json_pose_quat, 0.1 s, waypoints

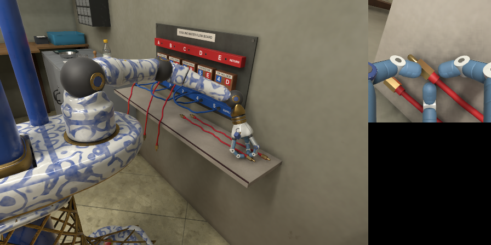R 610 -205 771, 0 -47 -88, 2 88 -47, 24, tips 0 -20 133, 17 10 132, -17 10 133. Base. Camera -85 -627 1314, 56 69 -46, 79 -61 4
{"arm": {"position": [0.610, -0.205, 0.771], "rotation": [0.004, 0.008, 0.971, -0.241], "gripper": 0.024, "thumb": [0.000, -0.020, 0.133], "index": [0.017, 0.010, 0.132], "middle": [-0.017, 0.010, 0.133]}, "base": [0.000, 0.000, 0.000]}

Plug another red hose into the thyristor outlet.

{"arm": {"position": [0.612, -0.203, 0.767], "rotation": [0.003, 0.013, 0.964, -0.266], "thumb": [0.000, -0.019, 0.132], "index": [0.018, 0.011, 0.133]}}
